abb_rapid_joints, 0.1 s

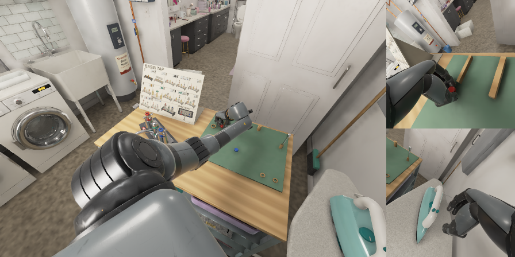R joints 12 46 -12 130 37 -86 30, 526 -238 1108, 0 0 -100, 98 18 0, 34, tips 17 21 123, 26 72 125, 6 72 125, -15 72 121. L joints 35 21 1 45 -18 -76 84, 636 500 905, 0 1 -100, -14 -99 -1, 14, tips 17 -29 124, 25 -59 125, 6 -60 124, -13 -40 66. Torso joints 789. Base. Head 54 45. Camera 98 65 1546, 42 57 -71, 81 -59 0
T_ROB_R: MoveAbsJ [12.0,46.1,-12.2,130.3,36.6,-86.5,29.8], vmax, fine, tool0;
T_ROB_R: g_MoveTo 34.1;
T_ROB_R: Set_thumb [16.6,21.5,123.4];
T_ROB_R: Set_index [25.8,72.1,124.8];
T_ROB_R: Set_middle [5.6,72.0,124.5];
T_ROB_R: Set_ring [-14.9,72.4,121.0];
T_ROB_L: MoveAbsJ [35.4,20.8,0.7,45.4,-18.1,-75.8,83.8], vmax, fine, tool0;
T_ROB_L: g_MoveTo 14.2;
T_ROB_L: Set_thumb [16.8,-28.6,123.7];
T_ROB_L: Set_index [24.5,-58.7,124.8];
T_ROB_L: Set_middle [5.6,-60.0,124.3];
T_ROB_L: Set_ring [-13.1,-40.4,65.6];
Set_torso [789.0];
Set_base [0.0,0.0,0.0];
Set_head [53.8,45.1];

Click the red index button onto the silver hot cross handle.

T_ROB_R: MoveAbsJ [12.1,46.1,-12.3,130.2,36.5,-86.5,29.9], vmax, fine, tool0;
T_ROB_R: g_MoveTo 34.5;
T_ROB_R: Set_thumb [16.7,21.2,123.7];
T_ROB_R: Set_index [25.9,72.5,124.8];
T_ROB_R: Set_middle [5.6,72.2,124.1];
T_ROB_R: Set_ring [-15.0,72.5,121.0];
T_ROB_L: MoveAbsJ [35.5,20.9,0.6,45.3,-18.1,-75.7,83.8], vmax, fine, tool0;
T_ROB_L: g_MoveTo 0.0;
T_ROB_L: Set_thumb [17.9,-36.7,122.0];
T_ROB_L: Set_index [24.6,-55.1,123.6];
T_ROB_L: Set_middle [5.6,-56.9,123.6];
T_ROB_L: Set_ring [-13.1,-40.4,62.7];
Set_head [53.9,45.1];
